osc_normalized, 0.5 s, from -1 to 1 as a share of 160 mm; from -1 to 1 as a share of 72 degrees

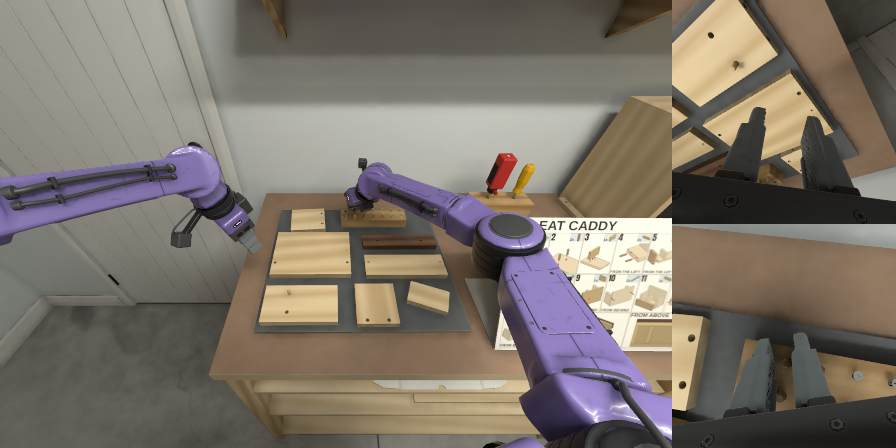R 773 -262 62, 57 5 -82, 8 -100 0, 19. L 574 55 182, 13 -22 -97, 87 50 0, 34. Base. Head -15 43. Camera 131 -22 615, 70 -20 -68, -27 -96 0

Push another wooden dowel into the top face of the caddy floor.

[-0.005, 0.000, 0.000, 0.000, 0.000, 0.000, 1.00, 0.000, 0.000, 0.000, 0.000, 0.000, 0.000, 0.28, 0.000, 0.000, 0.000, 0.000, 0.000]
